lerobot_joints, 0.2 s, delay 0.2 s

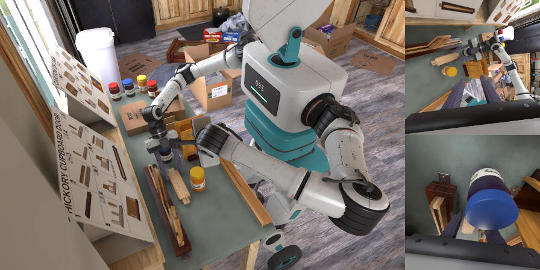R joints 54 39 -65 93 -92 71 -53, 461 -81 823, -6 53 -85, -99 -10 0, 56. L joints 109 53 -96 111 -45 61 -138, 395 54 1095, -10 -70 -71, -10 -70 71, 48. Torso joints 363. Base. Camera 594 627 1705, -26 -68 -69, -92 39 -4
{"right_j1.pos": 53.6, "right_j2.pos": 39.4, "right_j3.pos": -64.8, "right_j4.pos": 92.6, "right_j5.pos": -92.0, "right_j6.pos": 70.8, "right_j7.pos": -53.1, "right_grip.pos": 43, "left_j1.pos": 109.1, "left_j2.pos": 52.8, "left_j3.pos": -96.4, "left_j4.pos": 110.6, "left_j5.pos": -44.7, "left_j6.pos": 60.9, "left_j7.pos": -137.7, "left_grip.pos": 37, "t1.pos": 362.7, "forward.pos": 0.0, "left.pos": 0.0, "turn_left.pos": 0.0}

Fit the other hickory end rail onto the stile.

{"right_j1.pos": 53.2, "right_j2.pos": 39.2, "right_j3.pos": -65.1, "right_j4.pos": 92.5, "right_j5.pos": -92.7, "right_j6.pos": 70.2, "right_j7.pos": -53.2, "right_grip.pos": 25, "left_j1.pos": 109.1, "left_j2.pos": 52.8, "left_j3.pos": -96.4, "left_j4.pos": 110.6, "left_j5.pos": -44.7, "left_j6.pos": 60.9, "left_j7.pos": -137.7, "left_grip.pos": 37, "t1.pos": 362.7, "forward.pos": 0.0, "left.pos": 0.0, "turn_left.pos": 0.0}
